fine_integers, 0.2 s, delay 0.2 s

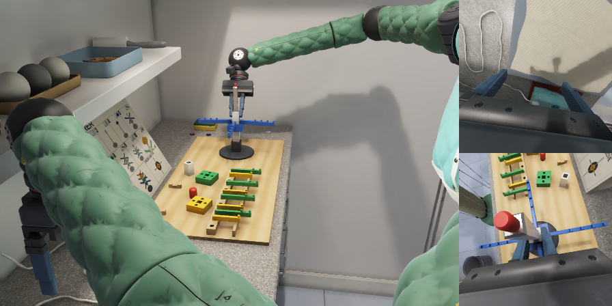R 671 -652 168, 2 58 -82, 100 -3 0, 23. L 808 302 244, 0 0 -100, 0 100 0, 110. Base. Camera 488 787 642, 13 -91 -40, -99 -14 -2
67121,-65183,16845,-19037,-18384,-6040,2289,80776,30249,24436,1,-31395,-24,11000,0,0,0

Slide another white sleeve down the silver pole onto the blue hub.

67103,-65180,16553,-19028,-18370,-6061,3589,80762,30255,24442,0,-31396,-8,11000,-1,1,2
